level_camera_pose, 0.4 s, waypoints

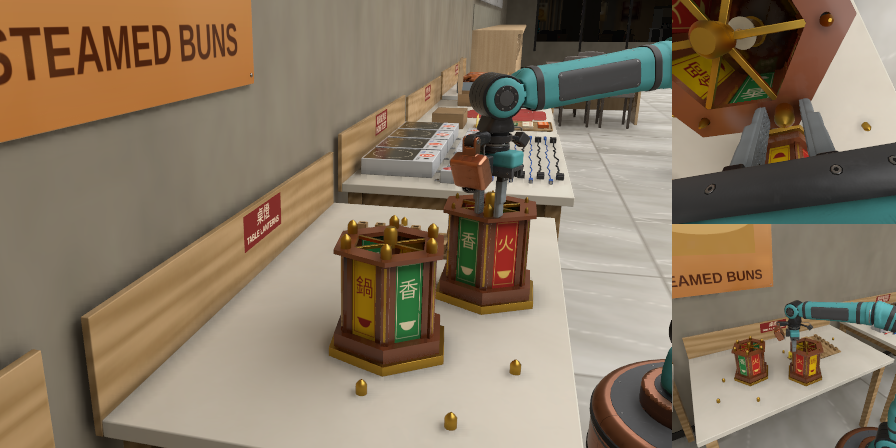R 304 363 1279, 0 100 0, 76 0 -65, 32. Camera 580, 0 29 96, 100 0 0
R576591570500600500576500435032

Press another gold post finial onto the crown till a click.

R576586570500600500576500434032
